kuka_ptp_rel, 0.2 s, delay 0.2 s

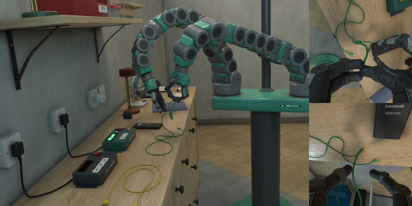R joints 24 13 7 20 16 23 128, 613 -392 905, 13 42 -90, -96 -18 -22, 67, tips 0 -24 145, 12 96 134, -12 24 147. L joints -53 23 12 2 12 34 115, 620 -316 951, -15 -31 -94, -11 -94 33, 0, tips 0 8 130, 12 -3 131, -12 -3 130. Camera 1986 239 1279, -88 -42 -22, -42 91 -8

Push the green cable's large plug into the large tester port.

R: PTP_REL {A1 -2.05, A2 1.91, A3 1.19, A4 -3.06, A5 2.17, A6 3.23, A7 -5.02}
L: PTP_REL {A1 -0.09, A2 -0.01, A3 0.10, A4 0.01, A5 -0.06, A6 0.00, A7 0.64}
L: GRIP(0.1)
